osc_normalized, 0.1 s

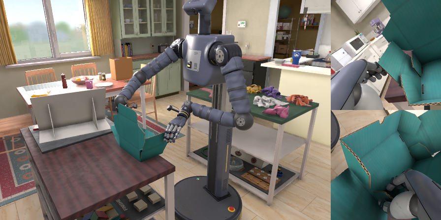R 540 -48 849, 29 -15 -95, -29 93 -23, 21, tips 19 46 123, 21 59 123, 4 105 125, -12 106 121, -27 99 105. L 373 172 902, 40 23 -89, -73 -50 -46, 84, tips 15 3 124, 21 -96 125, 4 -96 125, -12 -96 121, -28 -97 106. Base. Camera 901 1135 1468, -44 -83 -34, -88 47 -2

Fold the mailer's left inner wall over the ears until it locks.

[0.000, 0.000, 0.000, 0.000, 0.000, 0.000, 0.88, 0.000, 0.000, 0.000, 0.000, 0.000, 0.000, 0.000, 0.000, 0.000, 0.000, 0.000, 0.000, 0.000, 0.000, 0.000, 0.049, -0.043, 0.005, 0.011, -0.024, 0.008, -0.75, 0.000, 0.000, 0.000, 0.000, 0.000, 0.000, 0.000, 0.000, 0.000, 0.000, 0.000, 0.000, 0.000, 0.000, 0.000, 0.000, 0.000, 0.000]
